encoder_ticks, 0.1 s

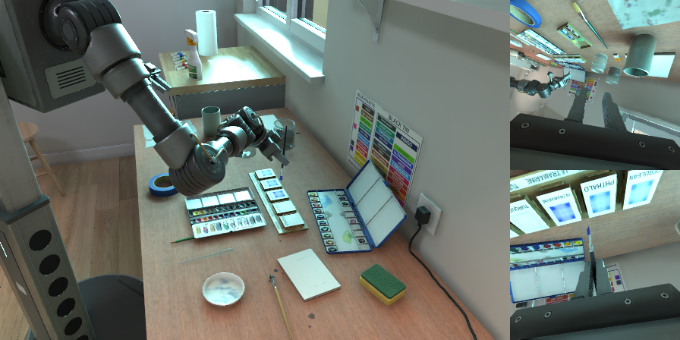R joints 1 39 -14 102 -6 -69 70, 514 -489 125, 53 -40 -75, 62 78 2, 6. L joints 41 26 -34 72 -70 6 29, 581 103 223, 12 -87 -47, 98 18 -9, 26. Torso joints 853. Base. Camera -455 -1044 786, 70 48 -53, 57 -82 0
2064,2494,1884,3210,1976,1258,2849,6,2519,2342,1665,2865,1250,2116,2382,26,853,0,0,2048

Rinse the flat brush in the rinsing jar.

2152,2452,1868,3177,1937,1230,2811,0,2520,2342,1665,2863,1251,2117,2381,26,853,0,0,2048
